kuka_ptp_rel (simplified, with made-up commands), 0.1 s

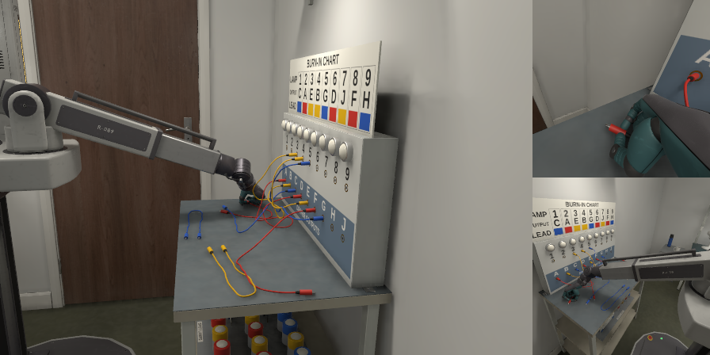R joints -7 70 184 46 -48 -37, 722 216 -4, -19 39 -90, 89 45 1, 0, tips 19 37 103, 19 58 103, 7 32 71, -8 28 65, -17 31 57. Torso joints 700. Base. Camera 398 -1246 469, 26 94 -23, 97 -26 2

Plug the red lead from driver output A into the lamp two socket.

PTP_REL {A1 0.03, A2 0.47, A3 -1.5, A4 -0.29, A5 -0.35, A6 0.42}
